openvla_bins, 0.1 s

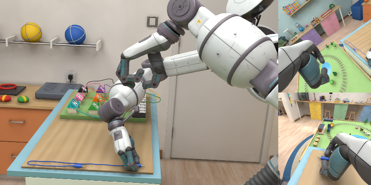R -9 290 1416, 44 87 20, -11 28 -95, 7, tips 25 38 133, 26 78 135, 9 54 93. L -2 -10 1027, -5 96 29, 99 7 -7, 7, tips 24 -38 133, 26 -78 135, 8 -54 93. Base. Camera 688, 5 -96 -28

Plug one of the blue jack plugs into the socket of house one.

128 128 128 128 128 128 4 128 130 128 128 125 128 128 128 128 128 128 128 128 128 128 16 128 128 128 128 128 128 128 128 128 128 128 128
